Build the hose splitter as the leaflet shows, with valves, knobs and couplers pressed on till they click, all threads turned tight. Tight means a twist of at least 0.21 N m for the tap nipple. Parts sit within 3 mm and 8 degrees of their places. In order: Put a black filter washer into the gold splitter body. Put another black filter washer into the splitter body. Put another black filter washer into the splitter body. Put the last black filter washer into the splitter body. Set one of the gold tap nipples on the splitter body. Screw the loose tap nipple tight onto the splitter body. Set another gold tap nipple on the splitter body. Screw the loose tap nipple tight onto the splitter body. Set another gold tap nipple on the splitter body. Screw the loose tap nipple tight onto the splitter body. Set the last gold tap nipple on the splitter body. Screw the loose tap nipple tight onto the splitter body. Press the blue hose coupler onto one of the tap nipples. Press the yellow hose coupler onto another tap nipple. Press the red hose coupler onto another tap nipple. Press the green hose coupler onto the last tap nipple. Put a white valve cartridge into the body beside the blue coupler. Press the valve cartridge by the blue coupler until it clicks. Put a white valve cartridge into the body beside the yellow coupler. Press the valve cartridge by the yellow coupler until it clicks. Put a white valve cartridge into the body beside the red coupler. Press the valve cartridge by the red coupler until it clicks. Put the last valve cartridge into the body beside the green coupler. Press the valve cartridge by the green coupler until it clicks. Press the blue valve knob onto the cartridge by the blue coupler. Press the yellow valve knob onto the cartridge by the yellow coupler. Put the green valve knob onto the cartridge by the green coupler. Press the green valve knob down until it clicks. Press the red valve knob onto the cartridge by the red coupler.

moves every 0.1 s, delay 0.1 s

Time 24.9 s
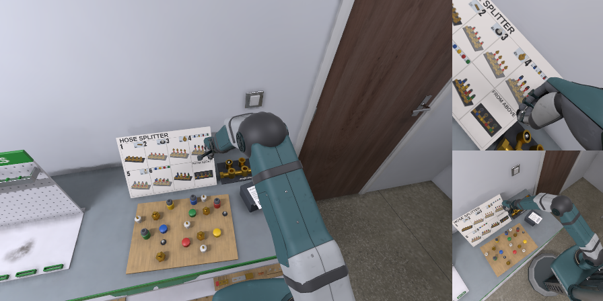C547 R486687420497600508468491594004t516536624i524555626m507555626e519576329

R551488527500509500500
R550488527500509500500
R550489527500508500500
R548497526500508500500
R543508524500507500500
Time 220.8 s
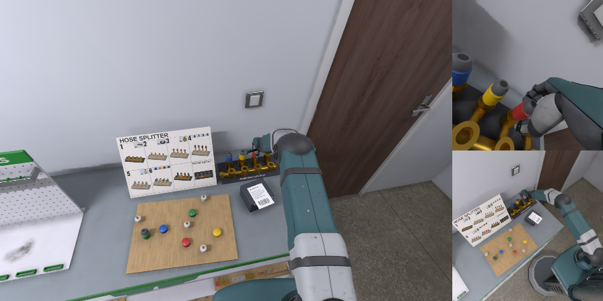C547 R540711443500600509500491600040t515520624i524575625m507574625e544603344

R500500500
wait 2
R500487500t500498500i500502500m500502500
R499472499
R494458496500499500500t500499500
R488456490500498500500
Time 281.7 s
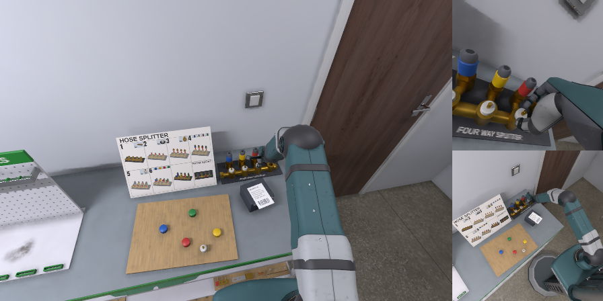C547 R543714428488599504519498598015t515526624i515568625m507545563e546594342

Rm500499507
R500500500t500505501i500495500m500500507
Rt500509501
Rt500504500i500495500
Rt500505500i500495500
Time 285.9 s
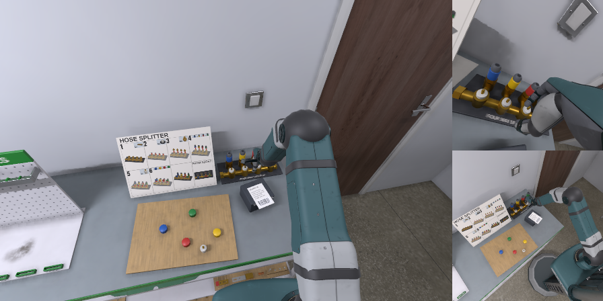C547 R533703413488599504512498599020t515522624i515571625m507543574e541578334

R469504453500493500500
R469504453499493500500
R469504453499492500500
R468504454499492500500
R468504454499491500500
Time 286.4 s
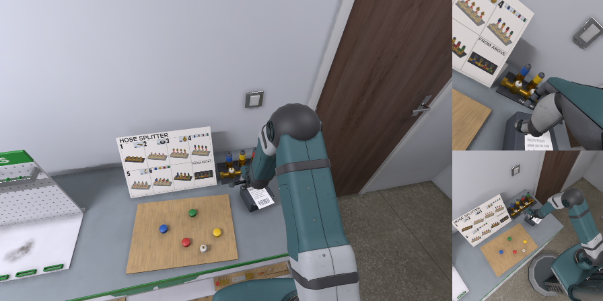C547 R518705389488599502500498600020t515522624i515571625m507543574e532571329

R469504453500491500500
R469504453500490500500
R468504453499490500500
R468504453499489500500
R468504452500488500500
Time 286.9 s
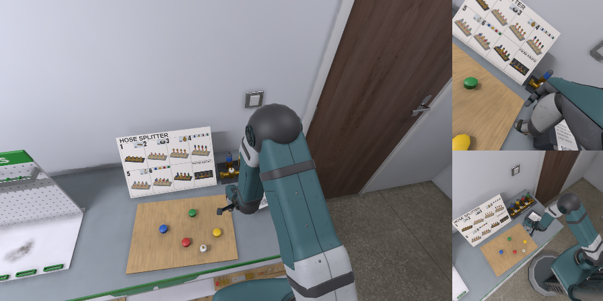C547 R501707362488599499481498598020t515522624i515571625m507543574e519569324

R468504452500487500500
R468504452499487501500
R468504453499486501500
R469504454500486500500
R474503461500488500500
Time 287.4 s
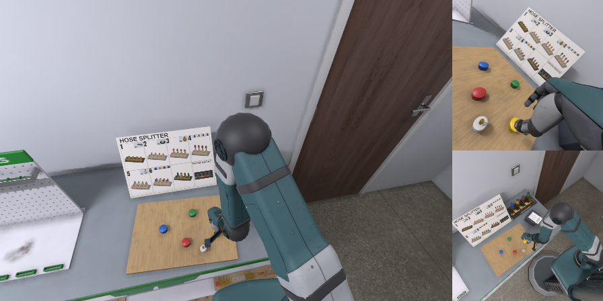C547 R486709338488599497458498591020t515522624i515571625m507543574e504570317

R480502470499491500500
R488501483499495500500
hold
hold
hold
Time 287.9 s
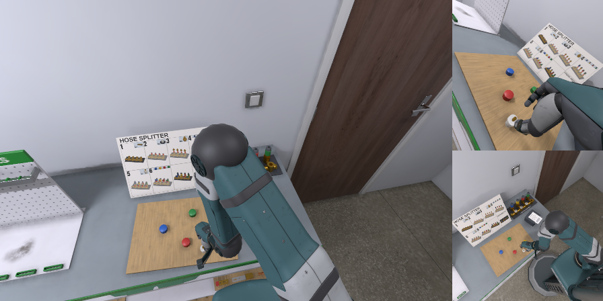C547 R479710328489599495448499586020t515522624i515571625m507543574e499571313

hold
hold
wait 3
R500508500
R500517500
R501524499
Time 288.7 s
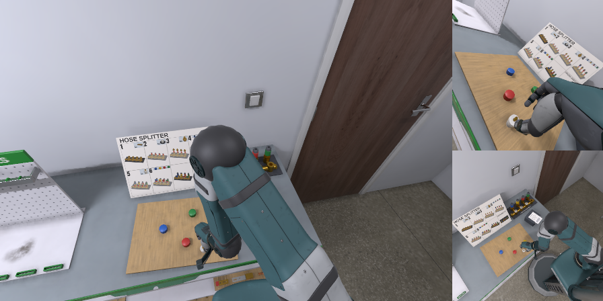C547 R479712328489599495448499586020t515522624i515571625m507543574e498572314

R501526499
R501522499
R500516500
R500508500
hold
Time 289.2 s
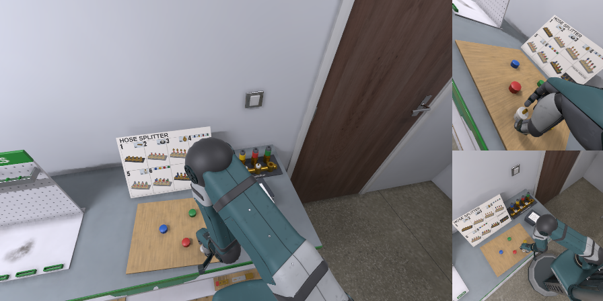C547 R479723328489599495448499586020t515522624i515571625m507543574e493584319

hold
Rt500505500i500495500
hold
Ri500494500
Rt500504500i500494500
Ri500494500
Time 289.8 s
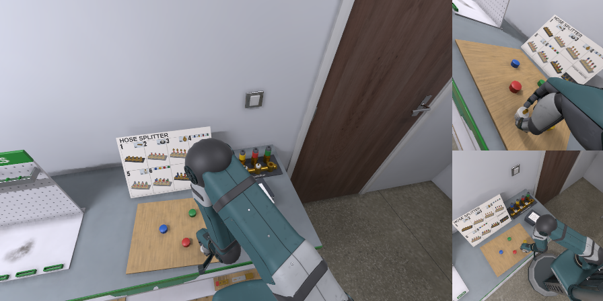C547 R479723328489599495448499586013t515527624i515566626m507543574e493585319

Rt501506499i501492498
Rt502522493i504477491m500500498
Rt504536484i507465482m500500497
Rt505541480i508462479m500500497
Rt505541480i508461479m500500497
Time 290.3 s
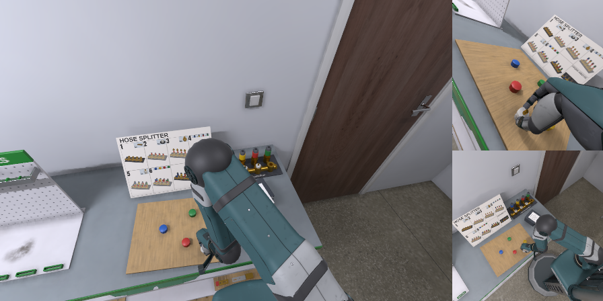C547 R479723328489599495448499586009t515529624i515563625m507543572e493585319

Ri508461478m500500497
Rm500500497
Rm500500497
R500498500
R500487500m500500497
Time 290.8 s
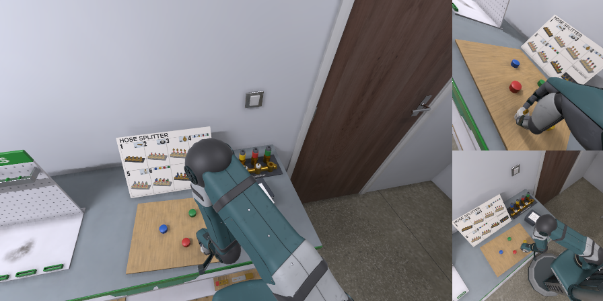C547 R479723328489599495448499586009t515530624i516563625m507544567e493585319

R501473502
R508464509500504500500t506540480m500500497
R516462519500507500500
R524472530500511500500
R530485539500514500500m500501499
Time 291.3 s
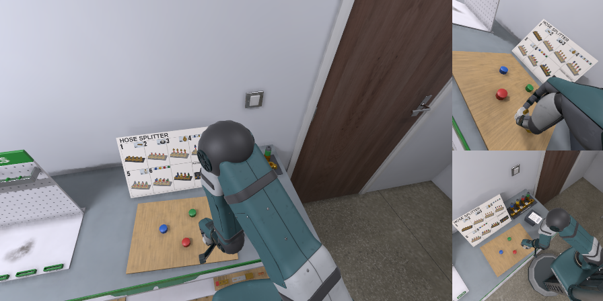C547 R483708333488599496454498589009t515530624i516563625m507544564e501570315

R533492544500515500500
R535493545500514500500
R536492544500514500500
R536492544500513500500
R536493545501512499500
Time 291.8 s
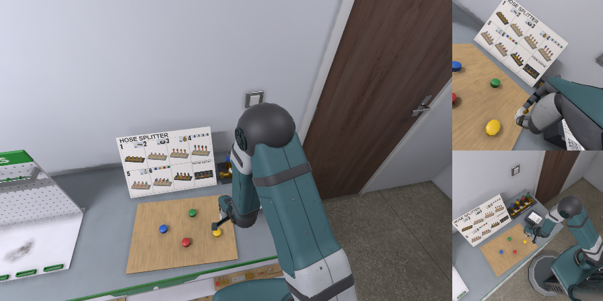C547 R499703355487599498479499598009t515530624i516563625m507545563e518565320

R536493545501512499500
R536493544500511500500
R536492544500511500500
R536492544500510500500
R536492544501509499500
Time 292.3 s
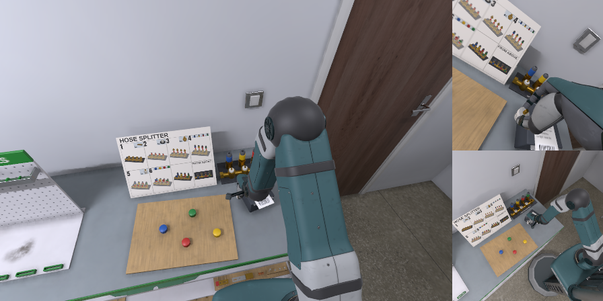C547 R517700378487599501499499600009t515530624i516563625m507545563e531564323

R536492544501508499500
R536493543500508500500
R536493543500508500500
R536493543501507500500
R535492543501507500500
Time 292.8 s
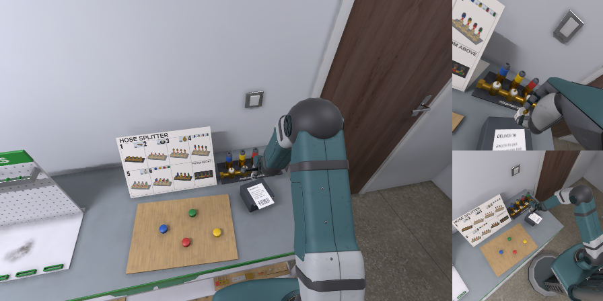C547 R534696400488599503514499599009t515530624i516563625m507545563e541567327

R535492543500506500500
R535492543500506500500
R535495542501505500500
R533503539501505500500
R529512535501504500500
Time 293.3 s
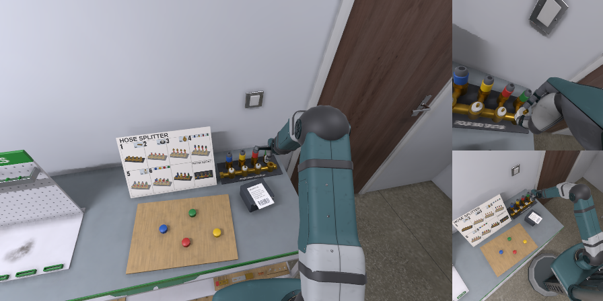C547 R551693423488599504524499597009t515530624i516563625m507545563e549575332

R520524525501503500500
R513533515
R506534506
R502528502
R501516500
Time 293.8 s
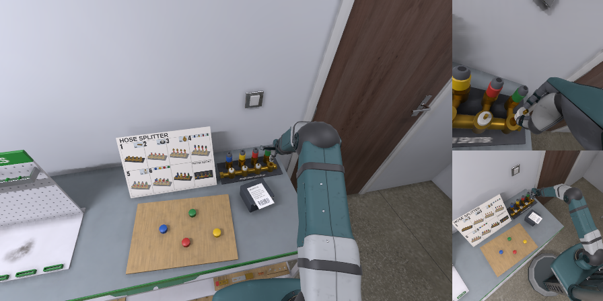C547 R559708432488599505528499596009t515530624i516563625m507545563e553593340

hold
R500500499
R500500499500500500500
R500500500
hold
hold
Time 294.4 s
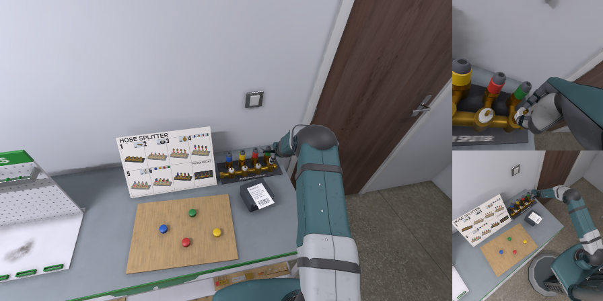C547 R559709432488599505528498596009t515530624i516563625m507545563e553594341

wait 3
R500506500
R501512500
R501515500
R501512500
R500507500
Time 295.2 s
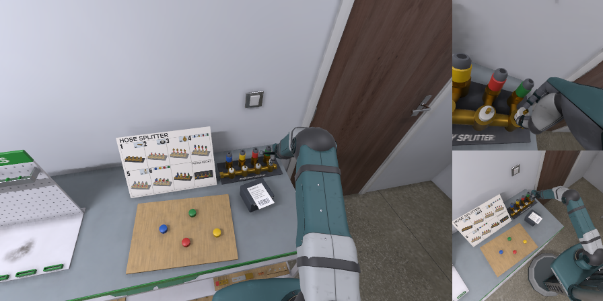C547 R559713432489599505528498596009t515530624i516563625m507545563e554597342

Rt507540480
hold
hold
R500504500
R500507500
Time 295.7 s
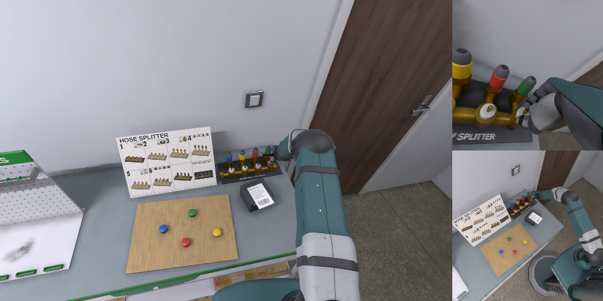C547 R559715432489599505528498596009t516530624i516563625m507545563e554599342

R500506500
hold
hold
Rt503522493i504478492
Rt499500500i500499500
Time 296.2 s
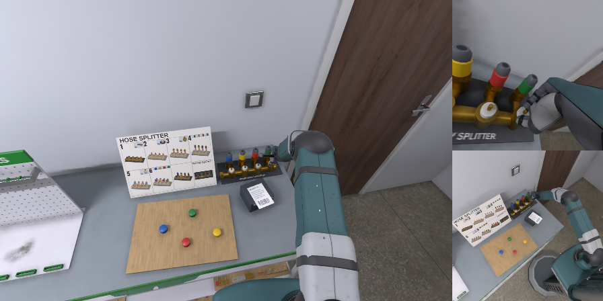C547 R559716433489599505528498596009t516530624i516563625m507545563e554600343

Rt500498500i499502500
Rt500496500i499504500
hold
R500501500i500502500
Rm500499504
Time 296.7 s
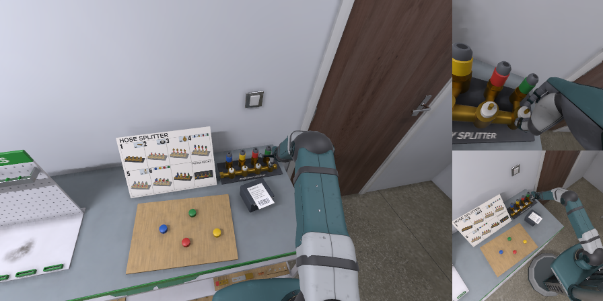C547 R559717432489599505528498596016t516525624i516567626m507545563e554600342

Rt499500500m500499506
Rm499500507
Rm499500506
R500496500m500500502
R501489499m500500502
